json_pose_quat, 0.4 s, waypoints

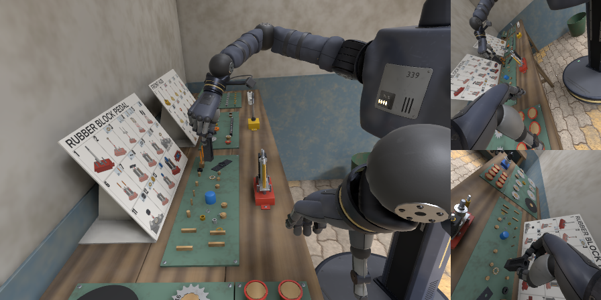R 561 -227 145, 13 -12 -98, 64 77 -1, 9, tips 16 29 124, 16 61 125, 7 45 63, -10 43 56, -22 42 51. L 496 265 140, 1 0 -100, 11 99 0, 96, tips 15 12 123, 21 -106 124, 4 -106 125, -13 -107 122, -28 -104 102. Base. Camera 708 494 447, -24 -87 -42, -95 30 -7
{"right": {"position": [0.561, -0.227, 0.145], "rotation": [0.081, 0.340, 0.936, -0.033], "gripper": 0.009, "thumb": [0.016, 0.029, 0.124], "index": [0.016, 0.061, 0.125], "middle": [0.007, 0.045, 0.063], "ring": [-0.010, 0.043, 0.056], "little": [-0.022, 0.042, 0.051]}, "left": {"position": [0.496, 0.265, 0.140], "rotation": [0.004, 0.054, 0.999, 0.001], "gripper": 0.096, "thumb": [0.015, 0.012, 0.123], "index": [0.021, -0.106, 0.124], "middle": [0.004, -0.106, 0.125], "ring": [-0.013, -0.107, 0.122], "little": [-0.028, -0.104, 0.102]}, "base": [0.000, 0.000, 0.000]}

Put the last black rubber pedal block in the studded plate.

{"right": {"position": [0.517, -0.165, 0.180], "rotation": [0.073, 0.561, 0.823, -0.052], "gripper": 0.000, "thumb": [0.016, 0.040, 0.122], "index": [0.017, 0.051, 0.122], "ring": [-0.010, 0.042, 0.056], "little": [-0.021, 0.041, 0.051]}}
